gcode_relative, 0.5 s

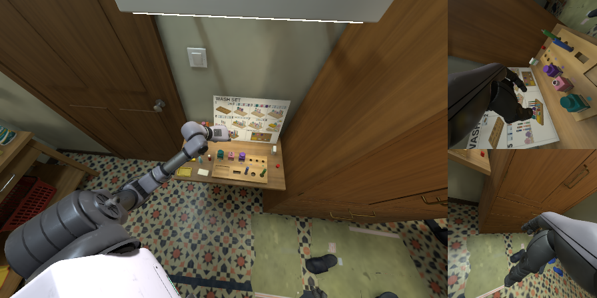R 270 -331 84, 0 0 -100, 100 0 0, 96, tips 15 -12 123, 26 105 124, 5 106 125, -16 106 122, -40 102 103. L 512 365 202, 40 30 -87, -71 70 -9, 23, tips 15 -20 124, 23 -72 126, 5 -43 74, -11 -40 67, -27 -37 59. Base. Head 45 60. Camera 207 47 856, 35 36 -87, 71 -70 0

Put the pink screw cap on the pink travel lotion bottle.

T2 G91 G1 X-0.2 Y-0.3 Z0.4 A0.0 B0.0 C0.0 S22.6
M100 (base) -9.4 130.6 -0.2
